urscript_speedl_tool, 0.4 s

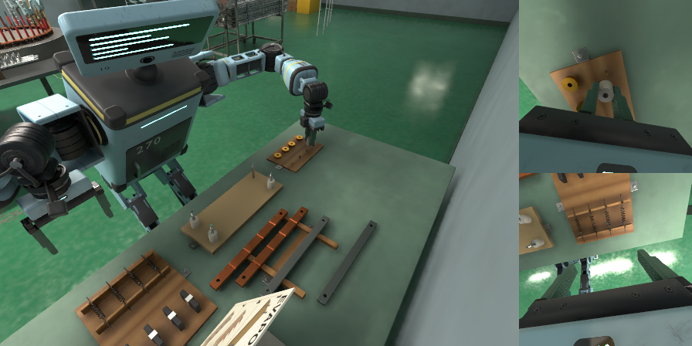R -392 467 373, 1 100 -1, -62 0 -79, 110. L 195 639 957, 0 100 0, 36 0 -93, 24. Base. Camera 674, -1 65 76, 100 2 0

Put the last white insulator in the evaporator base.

speedl(in_tool([0.000, 0.000, 0.000, 0.00, 0.00, 0.00]), a=5) # right
rq_move(0) # right
speedl(in_tool([-0.031, 0.009, -0.184, 0.00, 0.00, 0.00]), a=5) # left
rq_move(206) # left
set_base([0.000, 0.000, 0.000])
